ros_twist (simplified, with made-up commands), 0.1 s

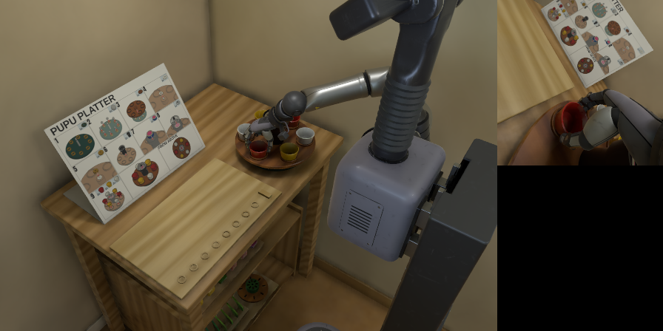R 490 -232 81, 0 0 -100, 96 27 0, 48, tips 12 9 104, 20 70 105, 5 69 105, -9 35 47. Base. Camera -109 624 975, 44 -59 -68, -80 -60 0

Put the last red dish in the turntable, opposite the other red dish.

twist: {linear: {x: -0.014, y: 0.002, z: -0.001}, angular: {x: 0.00, y: 0.00, z: 0.00}}
gripper: {position: 0.033}
thumb: {thumb_x: 0.000, thumb_y: 0.000, thumb_z: 0.000}
index: {index_x: 0.000, index_y: 0.000, index_z: 0.000}
middle: {middle_x: 0.000, middle_y: 0.000, middle_z: 0.000}
ring: {ring_x: 0.000, ring_y: 0.000, ring_z: 0.000}
cmd_vel: {linear: {x: 0.000, y: 0.000}, angular: {z: 0.00}}
